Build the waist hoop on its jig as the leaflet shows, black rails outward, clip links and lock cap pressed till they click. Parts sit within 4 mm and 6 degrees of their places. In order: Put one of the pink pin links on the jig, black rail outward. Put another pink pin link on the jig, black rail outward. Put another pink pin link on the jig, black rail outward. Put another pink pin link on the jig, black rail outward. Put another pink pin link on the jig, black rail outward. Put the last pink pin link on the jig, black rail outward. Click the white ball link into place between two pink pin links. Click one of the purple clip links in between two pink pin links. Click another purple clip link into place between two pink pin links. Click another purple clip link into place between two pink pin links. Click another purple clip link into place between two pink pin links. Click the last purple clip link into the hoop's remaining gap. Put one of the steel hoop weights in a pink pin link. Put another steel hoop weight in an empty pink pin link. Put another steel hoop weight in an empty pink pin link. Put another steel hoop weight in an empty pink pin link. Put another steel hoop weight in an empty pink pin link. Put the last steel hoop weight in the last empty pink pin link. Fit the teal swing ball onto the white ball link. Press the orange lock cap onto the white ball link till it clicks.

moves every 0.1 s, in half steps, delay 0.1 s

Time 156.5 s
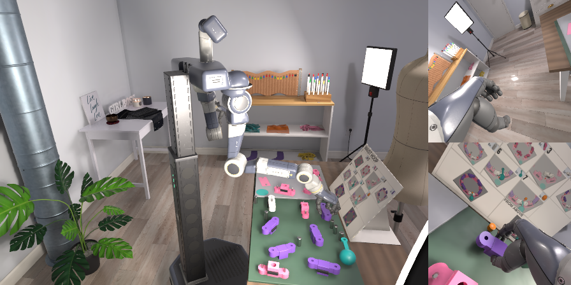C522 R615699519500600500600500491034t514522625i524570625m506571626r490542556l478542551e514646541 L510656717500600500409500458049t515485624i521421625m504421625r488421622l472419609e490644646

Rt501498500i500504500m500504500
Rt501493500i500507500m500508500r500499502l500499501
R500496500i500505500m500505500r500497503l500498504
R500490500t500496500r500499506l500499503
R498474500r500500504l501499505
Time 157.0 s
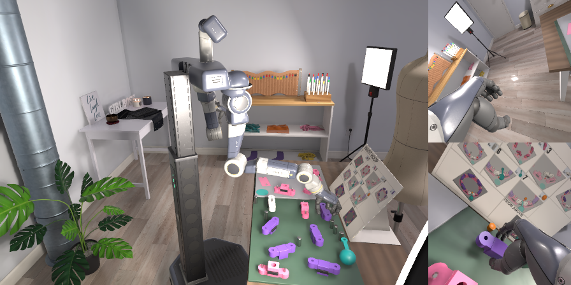C522 R615699518500600500600500491048t515515625i524578625m506578626r490540559l478540554e514646541 L510656717500600500409500458049t515485624i521421625m504421625r488421622l472419609e490644646

R496456500r500499503
R492434503r500500502l501499504
R479422511500502500500r500500502l500500502
R448442529500506502500r500500502l500500502
R419472545500510502500r500500502e407488454
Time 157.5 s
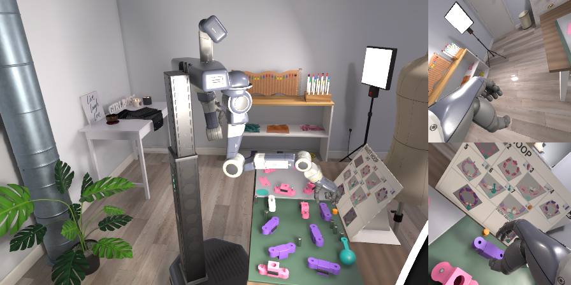C522 R612684520501600499599499490049t515515625i524578625m506578626r490540564l479539559e512646540 L510656717500600500409500458049t515485624i521421625m504421625r488421622l472419609e490644646

R413496547500510500500
R425512537502508500500
R452526523
R481530511r500500501
R496520504500500500500
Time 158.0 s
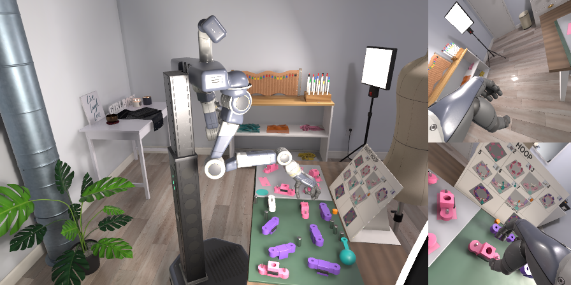C522 R594685530500600500599500483049t515515625i524578625m506578626r490540565l478539560e491641528 L510656717500600500409500458049t515485624i521421625m504421625r488421622l472419609e490644646

hold
hold
R496500498
hold
hold
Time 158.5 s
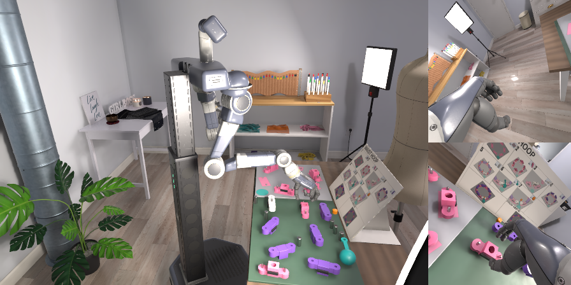C522 R594687531500600500599500483049t515515625i524578625m506578626r490540566l478539560e490640528 L510656717500600500409500458049t515485624i521421625m504421625r488421622l472419609e490644646

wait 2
R500512498
R500526498
R498538498
R498544498
R498540500
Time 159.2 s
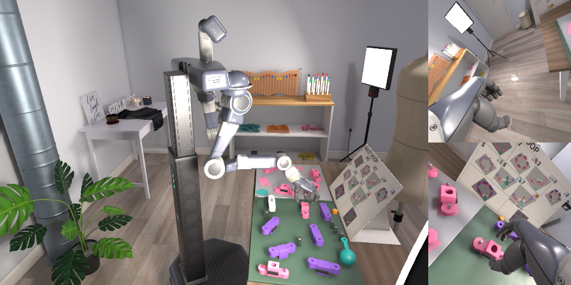C522 R594692530500600500599500483049t515515625i524578625m506578626r490540566l478539560e490640528 L510656717500600500409500458049t515485624i521421625m504421625r488421622l472419609e490644646

R498528500
R498514498500500500500
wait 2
R498500500
Rt500505500i500496500m500495500
R498502500i500495500
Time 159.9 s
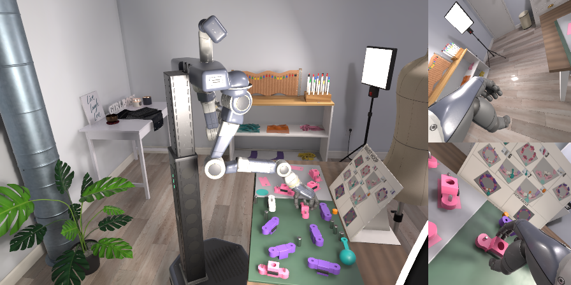C522 R594699530500600500599500483049t515515625i524578625m506578626r490540566l478539560e490640528 L510656717500600500409500458049t515485624i521421625m504421625r488421622l472419609e490644646

R498504498t500505500i500495500m500494500
Rt500505500i500495500m500494500
Rt500504500i500495500m500494500
R500500500t500505500i500495500m500494500
Rt500502499i499499500m500498499
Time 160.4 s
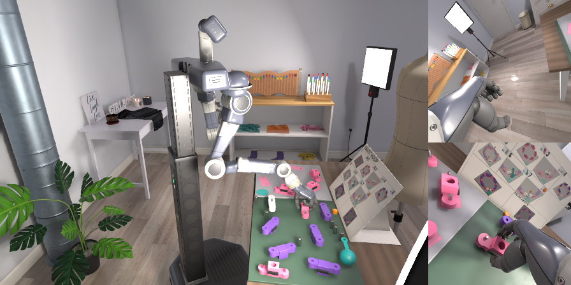C522 R594700530500600500599500483035t515521625i524571625m506570626r490540566l478539560e490640528 L510656717500600500409500458049t515485624i521421625m504421625r488421622l472419609e490644646

R498500500t501512498i499496499m500495498r500501498l500500499
Rt502523494i499491498m500491496r500500497l501500497
Rt503529492i499487497m499487495r500500497
Rr500500497l501501497
Rt502528491i498486496m499485494r500500497
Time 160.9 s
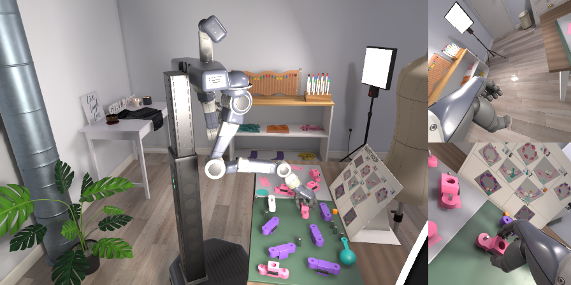C522 R594700531500600500599500483031t515523624i524569625m506569625r490540563l479539557e490640528 L510656717500600500409500458049t515485624i521421625m504421625r488421622l472419609e490644646

Rr500500497l500500498
R498496498m500485495r500500497l500500498
R498476498
R498450500r500501497l500501498
R496422504
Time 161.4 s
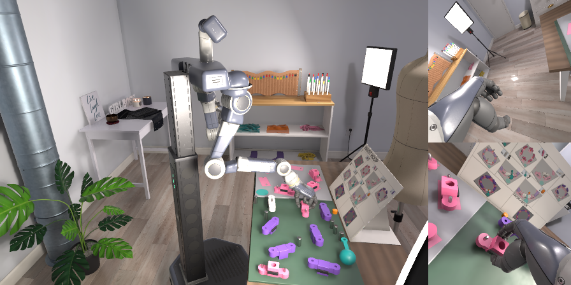C522 R594696531500600500599500483031t515523624i524569625m507569626r490540559l479540554e490640528 L510656717500600500409500458049t515485624i521421625m504421625r488421622l472419609e490644646

R491406515
R473426552500494500500r500501499l500501498
R452458591500488500500
R441482612500488500500
R438494616500488502500r499501499
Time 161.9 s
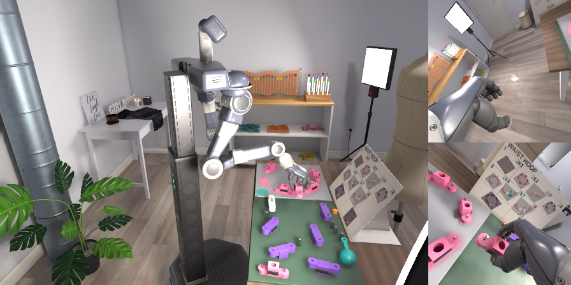C522 R587679545500600499599500489031t515523624i524569625m507569626r490542557l478542551e487638525 L510656717500600500409500458049t515485624i521421625m504421625r488421622l472419609e490644646

R440500616502486502500e510496471
R440500616502486500500
R440502616500486500500
R440500616500486500500
R440502616502486502500
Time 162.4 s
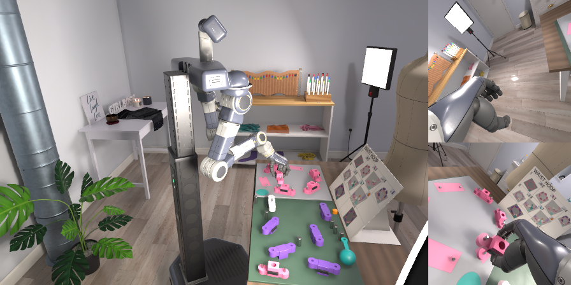C522 R570679577500600499600500501031t515523624i524569625m507569626r490542556l478542551e490638519 L510656717500600500409500458049t515485624i521421625m504421625r488421622l472419609e490644645

R443510611502488502500
R457536581500490500500
R473558550500494500500
R485560521
R494546504
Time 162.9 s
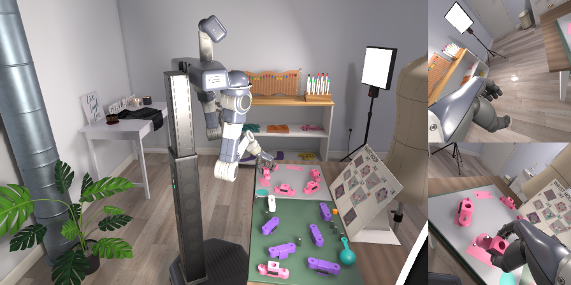C522 R559688600500600499600500509031t515523624i524569625m507569626r490542556l478542551e503643524 L510656717500600500409500458049t515485624i521421625m504421625r488421622l472419609e490644645

R498524496
hold
hold
hold
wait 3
R498506500
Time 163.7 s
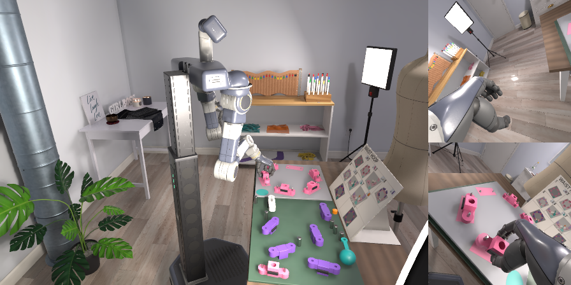C522 R559693600500600500600500509031t515523624i524569625m507569626r490542556l478542551e503643524 L510656717500600500409500458049t515485624i521421625m504421625r488421622l472419609e490644645

R498512500
R498514500
R498514498
R498514498
R498514498
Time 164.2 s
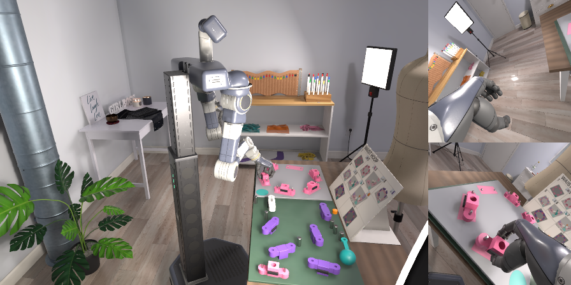C522 R559696600500600500600500509031t515523624i524569625m507569626r490542556l478542551e503643524 L510656717500600500409500458049t515485624i521421625m504421625r488421622l472419609e490644645

R498510498
hold
hold
R498502498t501514497i499493499m499493498
R498498498t500499500i500499500m500499500
Rt500499500i500501500m500501500
